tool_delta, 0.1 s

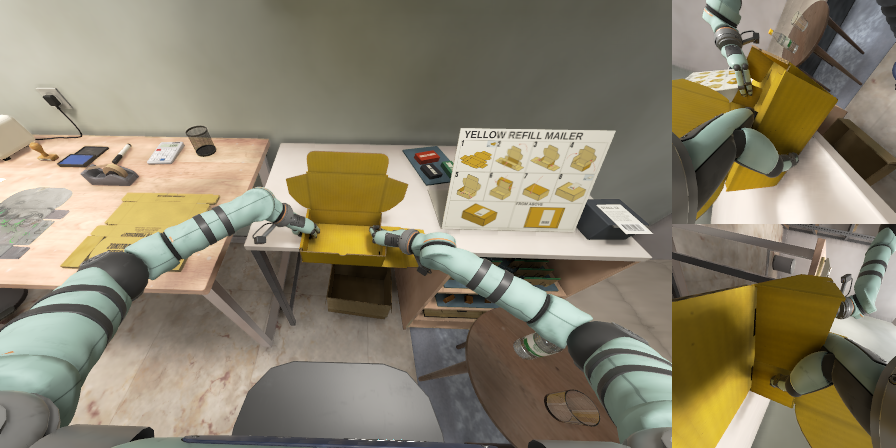R 130 534 418, -2 55 83, -100 -5 1, 0, tips 12 33 104, 17 43 105, 3 43 105. L -89 558 416, 2 96 28, -100 0 6, 5, tips 13 -31 103, 17 -48 103, 3 -48 104. Base. Head 1 47. Camera 574, 0 77 64, 100 0 0

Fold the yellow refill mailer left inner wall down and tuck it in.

R504498504500501500500t507526488i498479488m501491495 L499499500505500499495t503478490i500510496m500510496 B500500500
